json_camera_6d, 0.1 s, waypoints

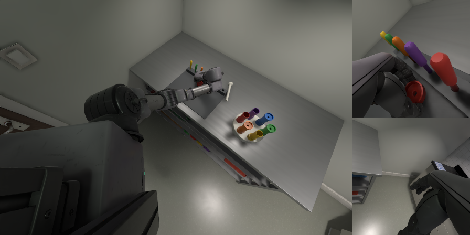R 380 517 197, 0 41 91, 99 -14 6, 96, tips 15 -12 123, 26 105 124, 5 106 125, -16 106 122, -40 102 103. L 182 -260 914, 1 40 91, 50 79 -35, 44, tips 15 -17 125, 23 -76 126, 5 -76 126, -11 -40 66, -27 -38 59. Base. Head 81 66. Camera 1617, 0 -41 -91
{"right": {"position": [0.380, 0.517, 0.197], "rotation": [-0.149, -0.904, 0.401, 0.989, -0.136, 0.060], "gripper": 0.096, "thumb": [0.015, -0.012, 0.123], "index": [0.026, 0.105, 0.124], "middle": [0.005, 0.106, 0.125], "ring": [-0.016, 0.106, 0.122], "little": [-0.040, 0.102, 0.103]}, "left": {"position": [0.182, -0.260, 0.914], "rotation": [0.866, -0.459, 0.197, 0.500, 0.791, -0.353], "gripper": 0.044, "thumb": [0.015, -0.017, 0.125], "index": [0.023, -0.076, 0.126], "middle": [0.005, -0.076, 0.126], "ring": [-0.011, -0.040, 0.066], "little": [-0.027, -0.038, 0.059]}, "base": [0.000, 0.000, 0.000], "head": [1.422, 1.153]}

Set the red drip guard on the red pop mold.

{"right": {"position": [0.379, 0.517, 0.197], "rotation": [-0.149, -0.904, 0.401, 0.989, -0.136, 0.060], "gripper": 0.096, "thumb": [0.015, -0.012, 0.123], "index": [0.026, 0.105, 0.124], "middle": [0.005, 0.106, 0.125], "ring": [-0.016, 0.106, 0.122], "little": [-0.040, 0.102, 0.103]}, "left": {"position": [0.182, -0.261, 0.914], "rotation": [0.872, -0.449, 0.196, 0.490, 0.791, -0.366], "gripper": 0.041, "thumb": [0.015, -0.016, 0.125], "index": [0.022, -0.069, 0.126], "middle": [0.005, -0.075, 0.125], "ring": [-0.011, -0.040, 0.066], "little": [-0.027, -0.038, 0.059]}, "base": [0.000, 0.001, 0.000], "head": [1.422, 1.153]}
